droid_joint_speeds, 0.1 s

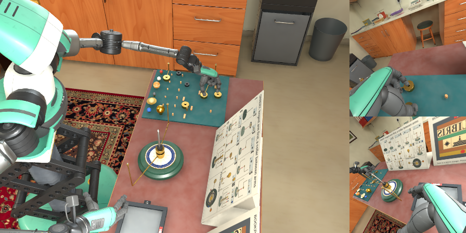R joints 107 133 -107 127 -45 59 -172, 296 -336 923, -9 88 -48, 96 -5 -27, 96, tips 15 -12 123, 21 106 124, 4 106 125, -13 107 122, -28 104 102. L joints 69 37 -57 71 45 -55 50, 709 226 800, 7 -24 -97, -97 -26 -1, 30, tips 15 -16 125, 15 -78 126, 6 -44 74, -10 -40 66, -21 -39 60. Torso joints 190. Base. Camera 493 -870 1869, 3 67 -74, 100 -7 -2

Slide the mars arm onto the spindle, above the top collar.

[0.00, -0.01, 0.00, 0.00, 0.00, 0.00, 0.00, 0.00, 0.000, 0.000, 0.000, 0.000, 0.000, 0.000, 0.000, 0.000, 0.000, 0.000, 0.000, 0.000, 0.000, 0.000, 0.000, 0.07, -0.14, 0.00, -0.31, 0.02, 0.08, -0.11, 0.70, 0.000, 0.000, 0.000, 0.000, 0.000, 0.000, 0.000, 0.000, 0.000, 0.000, 0.000, 0.000, 0.000, 0.000, 0.000, 0.000, 0.000, 0.000, 0.00]
